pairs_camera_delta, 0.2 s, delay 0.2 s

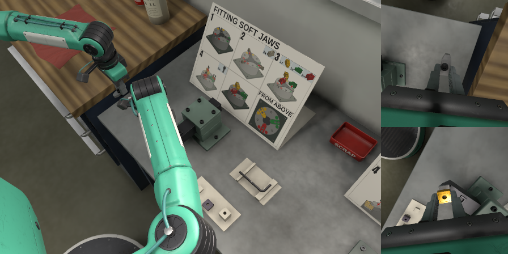R -75 25 969, 13 52 84, 6 -85 52, 25. L -221 -123 1039, 13 53 84, -66 -58 47, 17. Base. Camera 944, -13 -52 -84

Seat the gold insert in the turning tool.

R: position x=+0 y=+2 z=+5 rotation rx=-0.1 ry=+0.1 rz=+0.1 grip=-25 | L: position x=+0 y=+0 z=+0 grip=-17 | base forward=+0 left=+0 turn_left=+0.0
